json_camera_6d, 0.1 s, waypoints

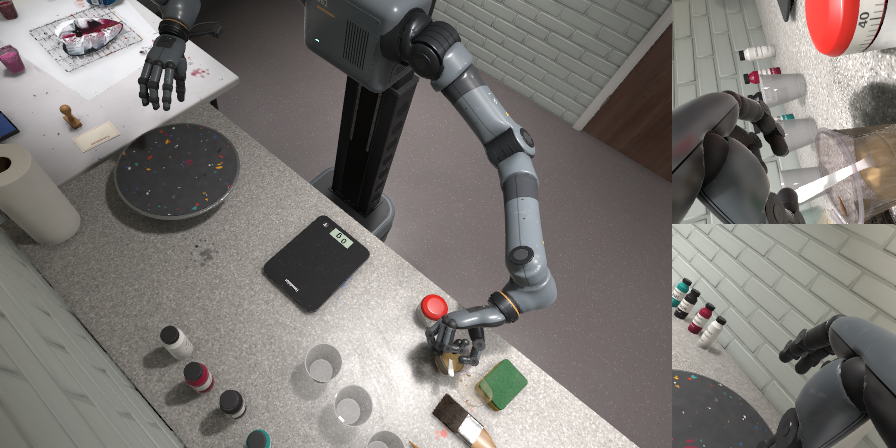R -376 -285 952, -14 89 43, -7 43 -90, 90, tips 17 -7 124, 28 100 125, 6 100 125, -17 100 121. L 227 273 834, -30 95 3, 95 30 -2, 17, tips 17 -23 108, 26 -69 109, 6 -44 75, -13 -40 67. Camera 928, 9 -51 -85
{"right": {"position": [-0.376, -0.285, 0.952], "rotation": [0.987, 0.159, 0.002, -0.067, 0.428, -0.901], "gripper": 0.090, "thumb": [0.017, -0.007, 0.124], "index": [0.028, 0.100, 0.125], "middle": [0.006, 0.100, 0.125], "ring": [-0.017, 0.100, 0.121]}, "left": {"position": [0.227, 0.273, 0.834], "rotation": [0.027, -0.020, 0.999, 0.953, 0.303, -0.020], "gripper": 0.017, "thumb": [0.017, -0.023, 0.108], "index": [0.026, -0.069, 0.109], "middle": [0.006, -0.044, 0.075], "ring": [-0.013, -0.040, 0.067]}}

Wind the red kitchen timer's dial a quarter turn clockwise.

{"right": {"position": [-0.376, -0.285, 0.953], "rotation": [0.988, 0.156, 0.006, -0.063, 0.432, -0.900], "gripper": 0.090, "thumb": [0.017, -0.007, 0.124], "index": [0.029, 0.099, 0.125], "middle": [0.006, 0.100, 0.125], "ring": [-0.017, 0.100, 0.121]}, "left": {"position": [0.240, 0.221, 0.802], "rotation": [0.019, -0.012, 1.000, 0.952, 0.306, -0.014], "gripper": 0.016, "thumb": [0.017, -0.023, 0.107], "index": [0.026, -0.069, 0.109], "middle": [0.006, -0.043, 0.074], "ring": [-0.013, -0.040, 0.067]}}
